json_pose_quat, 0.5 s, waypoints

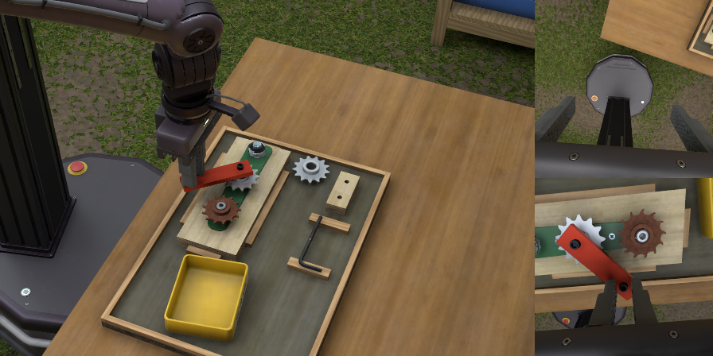R 354 -361 78, 0 0 -100, -23 -97 0, 17. L 308 -8 314, 0 0 -100, 0 -100 0, 110. Camera 566 -1182 956, -9 68 -72, 99 14 1
{"right": {"position": [0.354, -0.361, 0.078], "rotation": [0.000, 0.993, -0.116, 0.000], "gripper": 0.017}, "left": {"position": [0.308, -0.008, 0.314], "rotation": [0.001, -1.000, 0.000, 0.001], "gripper": 0.110}}

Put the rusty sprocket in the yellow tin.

{"right": {"position": [0.384, -0.386, 0.097], "rotation": [-0.001, 0.968, -0.250, 0.000], "gripper": 0.038}, "left": {"position": [0.308, -0.009, 0.314], "rotation": [0.001, -1.000, 0.000, 0.000]}}
